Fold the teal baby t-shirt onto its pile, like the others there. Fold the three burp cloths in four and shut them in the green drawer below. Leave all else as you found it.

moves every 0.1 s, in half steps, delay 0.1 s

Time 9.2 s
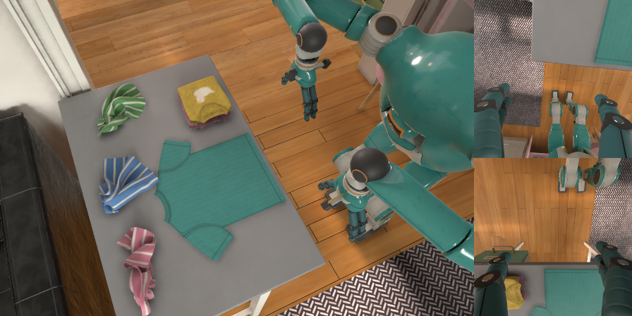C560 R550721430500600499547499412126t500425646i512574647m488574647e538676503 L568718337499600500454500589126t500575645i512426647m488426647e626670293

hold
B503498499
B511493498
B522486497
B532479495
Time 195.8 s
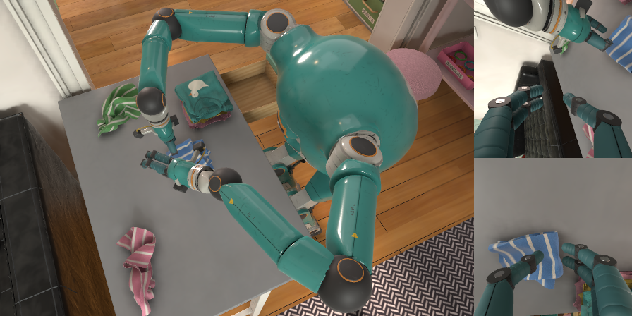C560 R454746403509599506459498591028t500477646i512522647m488522647e452692474 L454707359424553538553584487030t500524645i512477647m488477647e547664284

L540534490448518476500e478490513
L550532492451522473500e481490509
L559528495456528470500e480492511
L563524498459532468500e481492509
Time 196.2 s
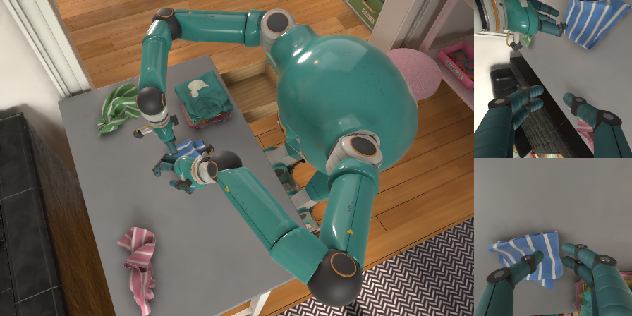C560 R454747403509599506459498591028t500477646i512522647m488522647e452692474 L465715357444580522562557447030t500524645i512477647m488477647e543662286

L565518498463536467500e479496511
L568514499467538469500e481498509
L567508497473536470500
L565502497477536471500
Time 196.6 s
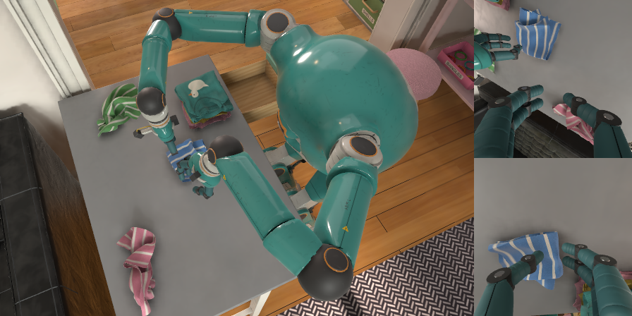C560 R454747403509599506459498591028t500477646i512522647m488522647e452692474 L479719356466593513556531423030t500524645i512477647m488477647e540661288

L559498497480536472500
L552498497484534475500
L549496496485530477500e486502507
L542494497489526480500
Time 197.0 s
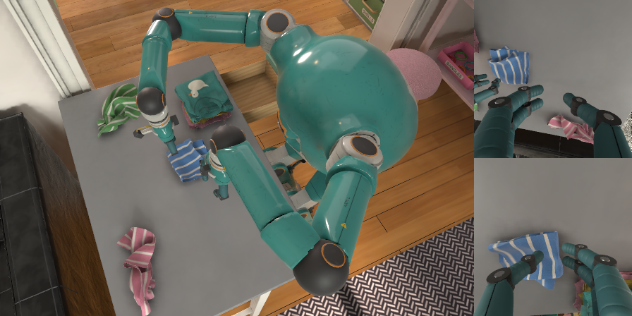C560 R454747403509599506459498591028t500477646i512522647m488522647e452692474 L493718355489599504535508407030t500524645i512477647m488477647e538660290

L534494497492522483500
L524494496493516486500
L518496496496512491500
L511498499497508495500
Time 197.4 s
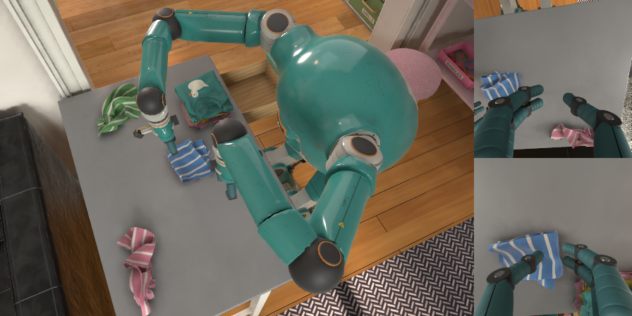C560 R454747403509599506459498591028t500477646i512522647m488522647e452692474 L499717354499600501524501403030t500524645i512477647m488477647e537659290

hold
hold
hold
R500504500 L494506515500498500500
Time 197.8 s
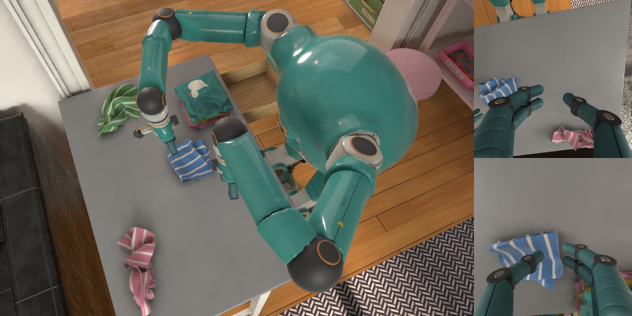C560 R454747403509599506459498591028t500477646i512522647m488522647e452692474 L500717354500600500521500402030t500524645i512477647m488477647e536659290

R498510499501500498500 L489514532502494501500
R498516501 L484522552500492500500
R497518503 L479528565500490500500
R497520503499500498500 L477534572501488498500
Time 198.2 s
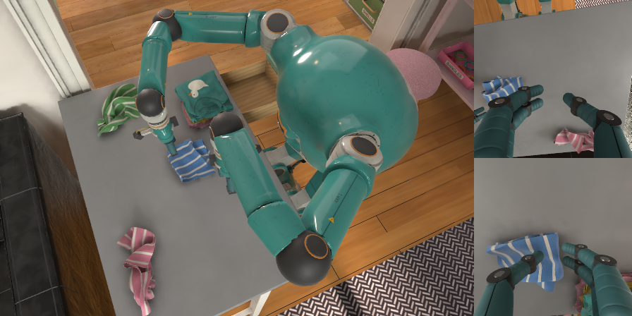C560 R454749403510599506459499591028t500477646i512522647m488522647e452694474 L496721364500600500527500404030t500524645i512477647m488477647e526660297

R497520503 L477536572500488500500
R498518501 L477534571501488504500e442504555
R500514500 L478534567500490506500e449498559
R501512498 L479534563497492510500e453498560
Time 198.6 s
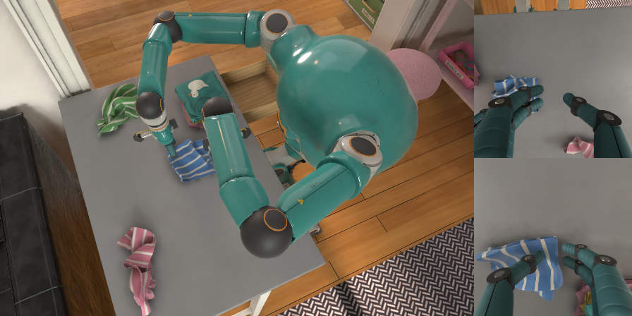C560 R453753404511599505459500591028t500477646i512522647m488522647e452696475 L491729379499600499535500406030t500524645i512477647m488477647e513661310

R500512500 L482534559497492512500
R500510500 L484530552497492512500
R500508500 L484528543497494510500
R500506500 L488520530498496508500
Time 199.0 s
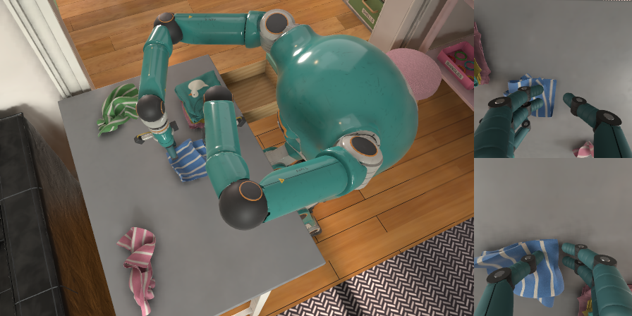C560 R453755403511599505459500591027t500477646i512522647m488522647e452697474 L488735390492600497539500408030t500524645i512477647m488477647e504662322

L493512519499496504500
L498506508499498502500
R500504500501500498500
Rt500499500
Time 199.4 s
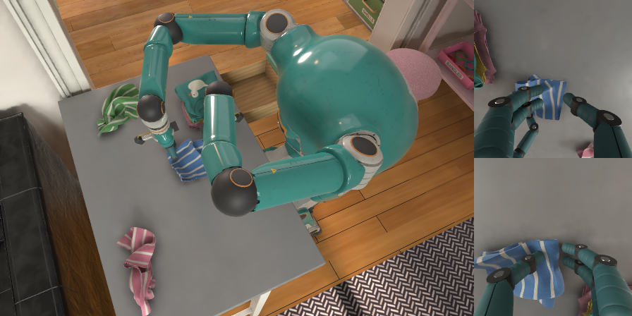C560 R453755403511599505459500591027t500477645i512522647m488522647e452697475 L486737393489599495541500409030t500524645i512477647m488477647e502662325

hold
Rt500504500i500496500m500496500
R501504498i500495500m500495500
R503504497t500505500m500495500
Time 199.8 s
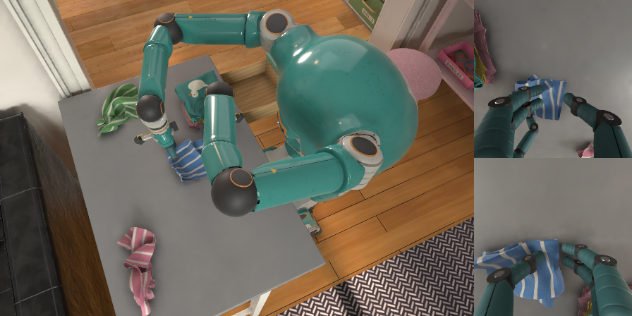C560 R453755403512599505459500591023t500480645i512520647m488519647e452697474 L486737393489599495541500409030t500524645i512477647m488477647e503662325

R503504495t500505500i500495500m500495500
R503504495t500505500i500495500m500495500
R503504495500500500500t500504500i500495500m500495500
R504504493t500505500i500495500m500495500
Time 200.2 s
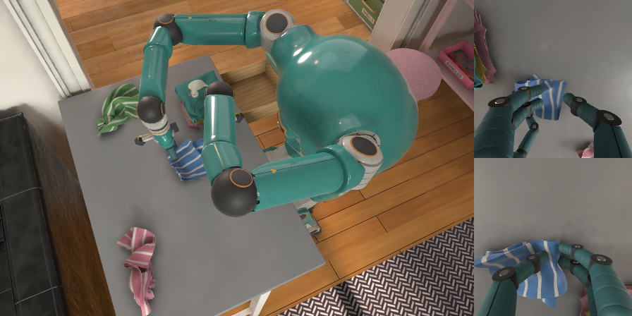C560 R454755402511599505459500591013t500485645i512516647m488514647e452697473 L486737393489599495541500409030t500524645i512477647m488477647e503662325

R504504493t500505500i500495500m500495500
R504506493t500504500i500495500m500495500
R503506495t500505500i500495500m500495500
R503504495i500495500m500494500
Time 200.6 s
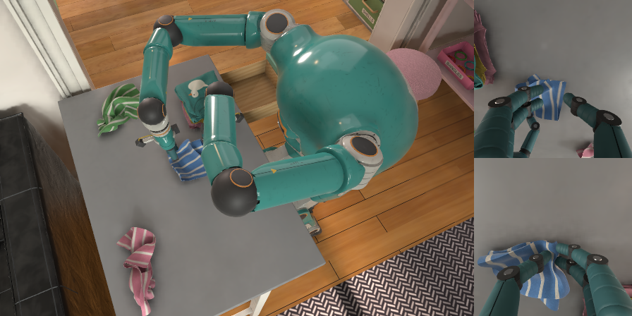C560 R455755401511599505459500591003t500490645i512512647m488509647e452697472 L486737393489599495541500409030t500524645i512477647m488477647e503662325

R502506494t500505500i500494499m500494499
R501506496t500505500i500494499m500493499
Rt500501500i500493500m500495499
R502506499t500503499i500497499m500496498
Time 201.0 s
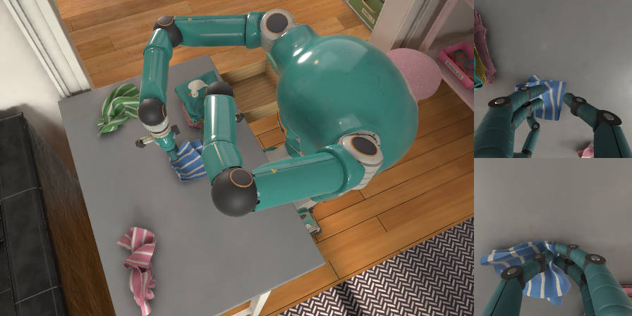C560 R455755400511599505459500591001t500491647i512510648m488507648e452697471 L486737393489599495541500409030t500524645i512477647m488477647e503662325

Rt500513494i500489495m500488494
R502508499t500522488i500483491m500482491
Rt500527484i500478489m500477488
hold
hold
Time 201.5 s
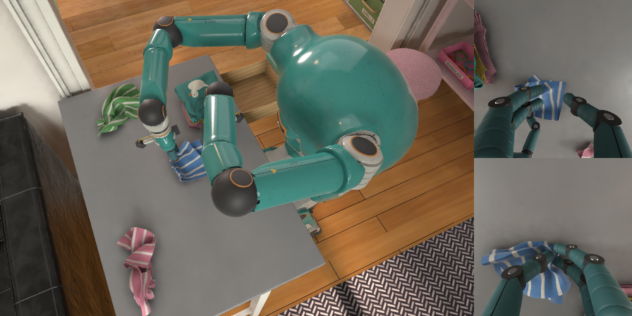C560 R455755400511599505459500591000t500494645i512506646m488506647e452697471 L486737393489599495541500409030t500524645i512477647m488477647e503662325

R500506500 L495502505
R499506498 L489504510
R495504497 L481508516
R493504496 L474512520
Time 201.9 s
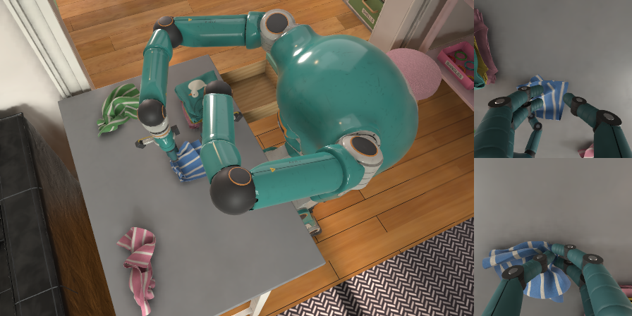C560 R454755400512599505459500591000t500494645i512506646m488506647e452697471 L483738396489599495541500409030t500524645i512477647m488477647e501663327

R491504496 L471514525
R491502496 L468514527
R488502497 L468514527
R488502497 L468514527
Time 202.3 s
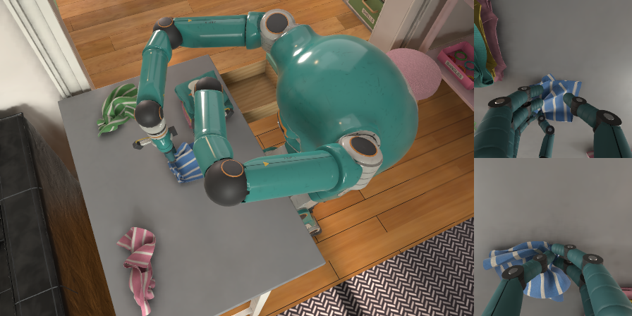C560 R452755399512599505459500591000t500494645i512506646m488506647e452697470 L477741400490599495541500409030t500524645i512477647m488477647e498667333

R489500495 L468514527
R491500496 L468514527e489506532
R491500496t500523486i500483492m500479489 L471512525
R491500496t500518490i500488494m500483492 L473510524
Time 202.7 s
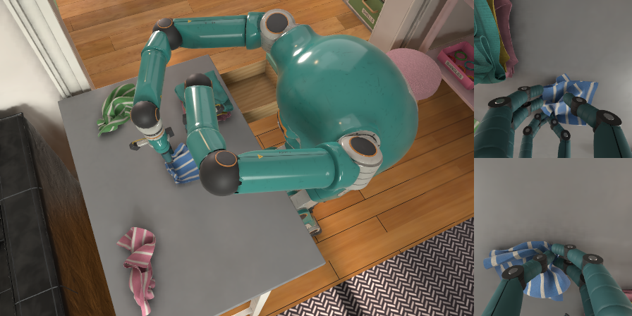C560 R450755398512599505459500591000t500494645i512506646m488506647e452697469 L471744406490599495541500409030t500524645i512477647m488477647e495669340

R493500496t500512495i500493497m500488495 L481510518
L487506511
R498500499t500512494 L492502506
hold
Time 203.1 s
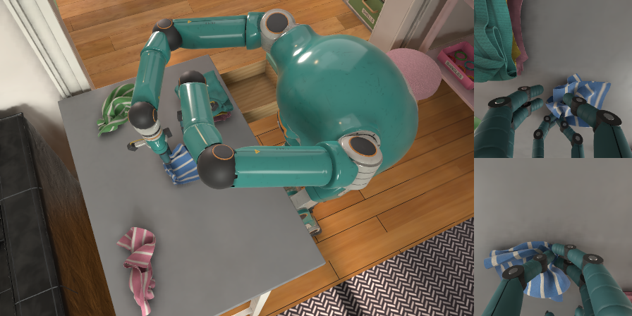C560 R449755398512599505459500591000t500494646i512507646m488506648e452697468 L468745409490599495541500409030t500524645i512477647m488477647e494670343

hold
hold
R500492500 L508496492
R500482500 L517488482
R501468498 L529480470
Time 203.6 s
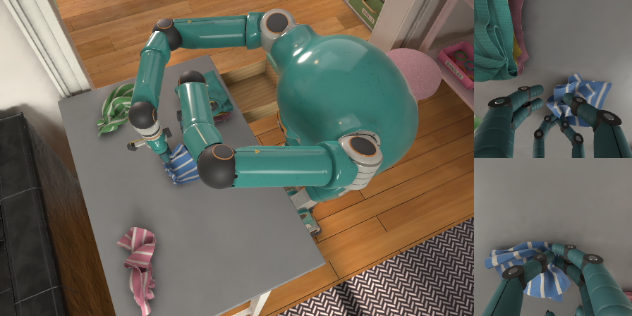C560 R449754398512599505459500591000t500494645i512507646m488506648e452696468 L469744408489599495541500409030t500524645i512477647m488477647e495669341

R503458497 L537476460
R503450497 L542472451
R505446497 L543472447
R505444495 L541474445e531472446
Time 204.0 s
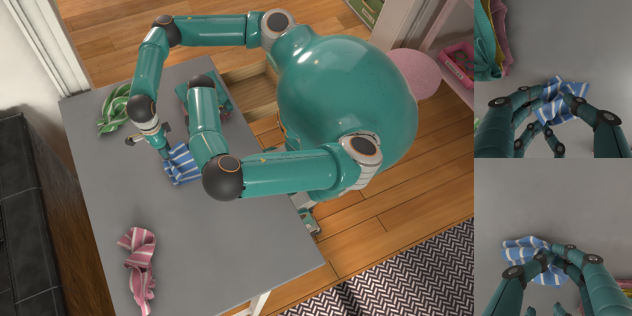C560 R450744397511599505459500591000t500494645i512507646m488506648e452691468 L477739399489599496541501409030t500524645i512477647m488477647e499665329

R506444493 L540474444499502498500
R508442494498500501500 L539474440499512496500
R512440493493502504500 L537476437502524492500
R517438490491502504500 L538478434503532490500
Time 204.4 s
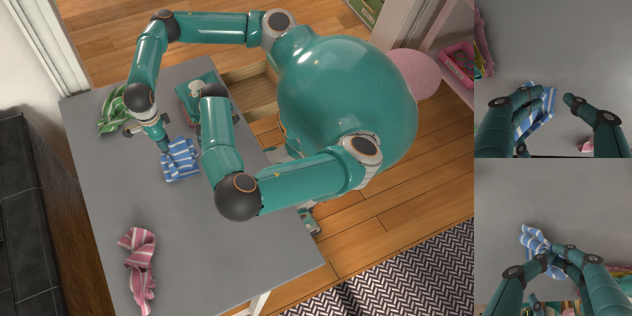C560 R451732396510599503459501591000t500494645i512507646m488506648e452685467 L485733387490599496536500407030t500524645i512477647m488477647e508662316

R520438487489500503500e503468505 L538478434501534490500
R523438485488500505500e504464501 L536478433501536490500
R524438488488500505500 L534482433501536490500
R524444488489500503500 L530486440502536492500
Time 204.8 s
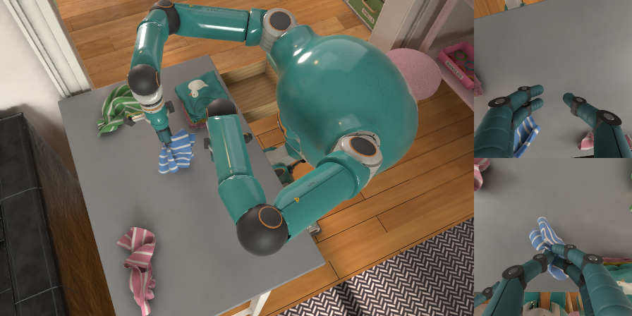C560 R456719393506600495459507591000t500494645i512507646m488506648e453678468 L494729372496600500510500401030t500524645i512477647m488477647e520662301

R522448487489500501500 L527488445502534494500
R520452487490500497500 L520488447499534496500e550502461
R520454489489500495500 L516490448499534498500e550498466
R520458489489500495500 L511492449500534500500
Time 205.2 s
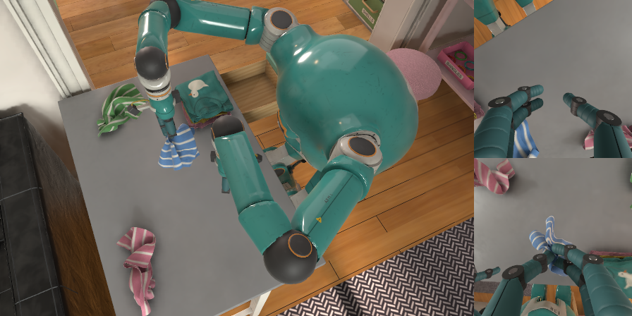C560 R460708390506599487459514590000t500494645i512507646m488506648e453675468 L499726360500600501485501401030t500524645i512477647m488477647e531663292

R520460489489500495500 L507492450500534500500
R520464487489500495500 L502494455500532500500
R517470490491500496500 L498498462500528500500
R512480493493500496500 L496500474498520499500
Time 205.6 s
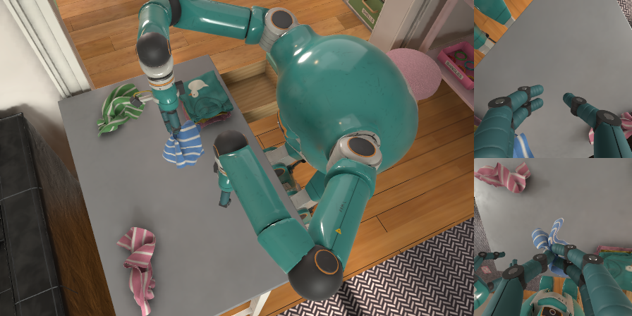C560 R465699387510597479460523589000t500494645i512507646m488506648e454672467 L500725350500600501462501408030t500524645i512477647m488477647e540665286

R505490495 L496500484498512499500
R502496499 L498500493500506500500
hold
hold
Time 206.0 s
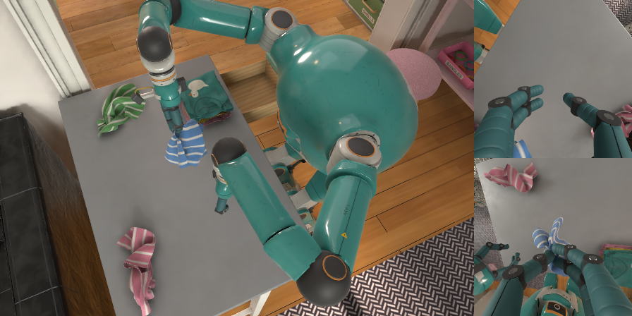C560 R466697387511597477460526588000t500494645i512507646m488506648e454672467 L500725347500600501454501411030t500524645i512477647m488477647e541666286

hold
hold
hold
R502512501 L499500496500504500500
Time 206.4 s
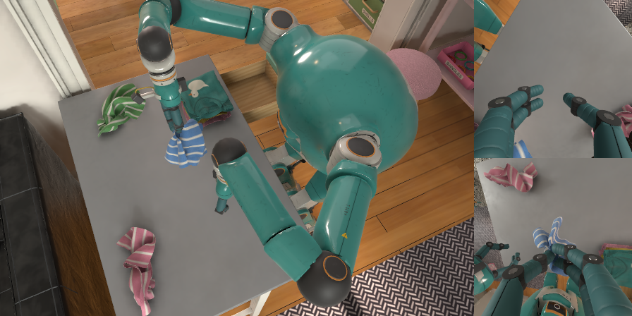C560 R466697387511597477460526588000t500494645i512507646m488506648e454672467 L500725347500600501454501411030t500524645i512477647m488477647e541666286

R502526501 L498500493500508500500
R504544501 L497500487500512500500
R504556501 L496500482500514500500
R504564501 L495500478500518500500
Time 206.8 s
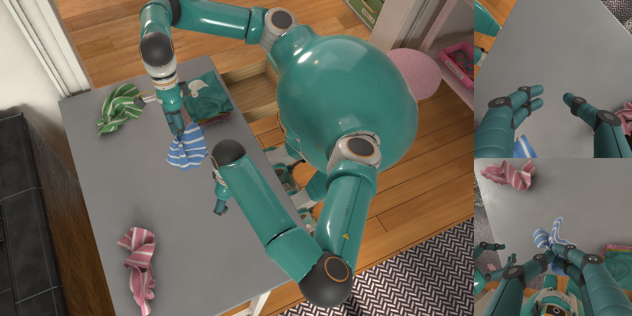C560 R467704387511597477460525588000t500494645i512507646m488506648e453677469 L499725345500600501448501414030t500524645i512477647m488477647e543666285

R504564499498500499500e497526512 L495500478500520500500
R505564497 L496500476500520500500
R503560495 L496500474500520500500
R505558489 L497500472500522500500
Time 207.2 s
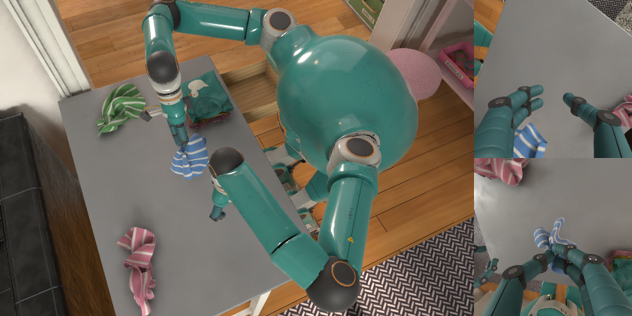C560 R468719386511597476461526588000t500494645i512507646m488506648e452683471 L499725340501600501435501424030t500524645i512477647m488477647e546668283

R507556481 L499500473499524502500
R511554468 L499500473499524502500
R511550459 L497500470500524500500e520498495
R508548461 L495500472500526500500
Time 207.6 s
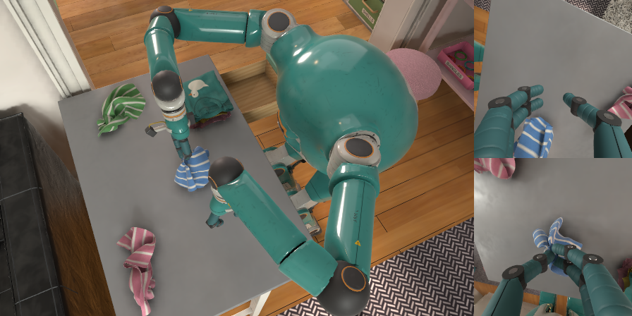C560 R469730381511597477460526588000t500494645i512507646m488506648e452689466 L498725334500600501424500435030t500524645i512477647m488477647e551668282

R504544470 L494500478500524500500
R503532480 L494500484500518500500
R501520488 L495500488500512500500
R502510494
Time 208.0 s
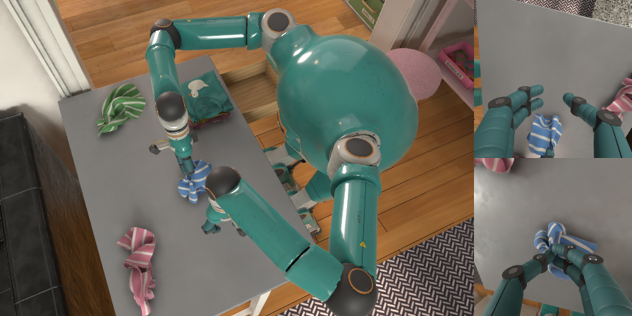C560 R470738375511597477461526588000t500494645i512507646m488506648e452693461 L497725330500600501415501448030t500524645i512477647m488477647e553669281

hold
L500500500
hold
hold
R495506497501500502500
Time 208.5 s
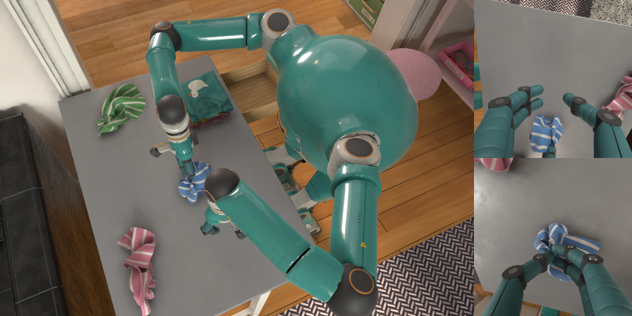C560 R470738375511597476461526588000t500494645i512507646m488506648e452693461 L497725329500600501414501449030t500524645i512477647m488477647e553669281

R487516493505500503500
R481526487508500502500
R474532481509500504500
R467534477513500506500
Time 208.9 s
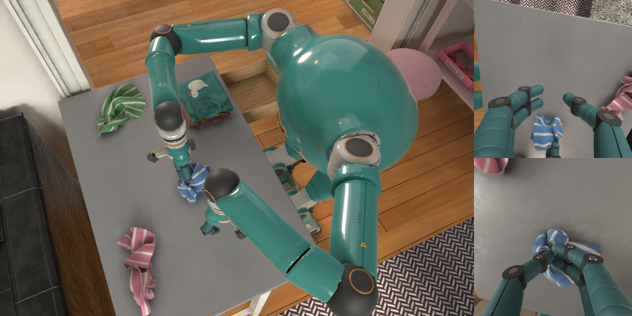C560 R466743372509598481460521589000t500494645i512507646m488506648e452695457 L497725329500600501414501449030t500524645i512477647m488477647e553669281

R463532474514500508500
R465528476513500507500
R468524479511500507500
R474516483509500504500
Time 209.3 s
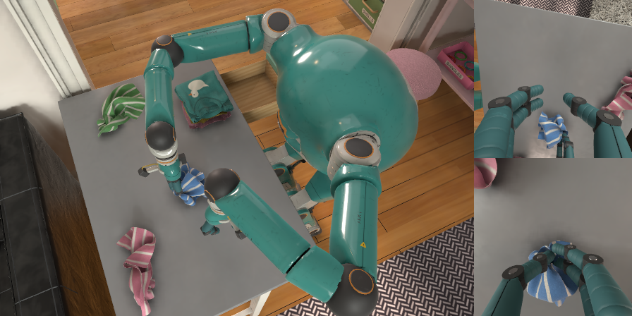C560 R459750367505599491459510591000t500494645i512507646m488506648e454695447 L497725329500600501414501449030t500524645i512477647m488477647e553669281

R483510487507500504500
hold
hold
hold
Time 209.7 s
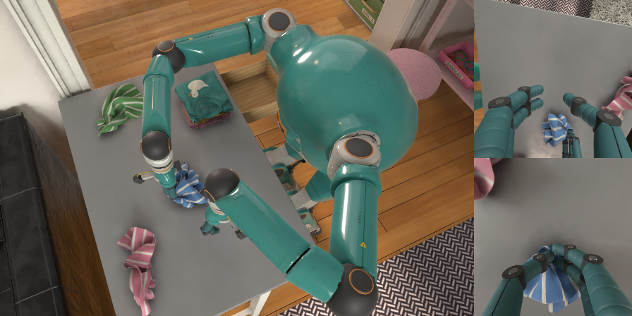C560 R456751366503600494459507591000t500494645i512507646m488506648e455695444 L497725329500600501414501449030t500524645i512477647m488477647e553669281

Rt500510495i500494497m500490495
Rt500500498i500502499m500500498
Rt500487500i500512500m500512499
Rt500482501i500516501m500517500
Rt500484501m500516500
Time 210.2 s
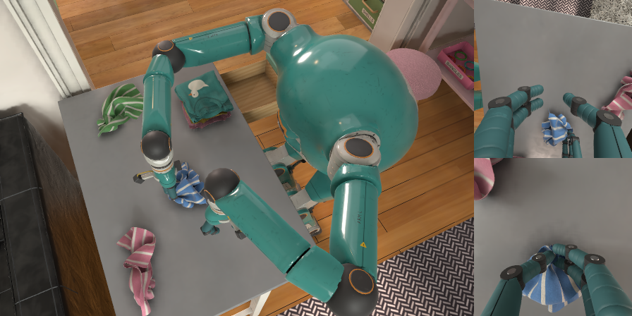C560 R456751366503600494459507591007t500488645i512513646m488511646e455695444 L497725329500600501414501449030t500524645i512477647m488477647e553669281

Rm500508500
Rm500503500
hold
hold
hold
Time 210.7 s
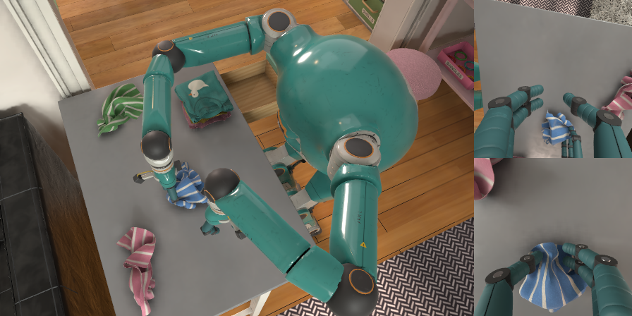C560 R456751366503600494459507591030t500476646i512523647m488523647e455695444 L497725329500600501414501449030t500524645i512477647m488477647e553669281

R498498499
hold
R500496500
R500494500
R500488500502500501500
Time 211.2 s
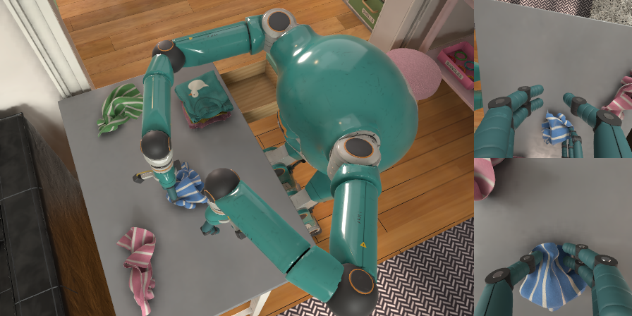C560 R456750366503600494459507591030t500476646i512523647m488523647e455695444 L497725329500600501414501449030t500524645i512477647m488477647e553669281

R501476498508500502500
R502466499509502504500
R501462502507506504500
R499460510506512502500
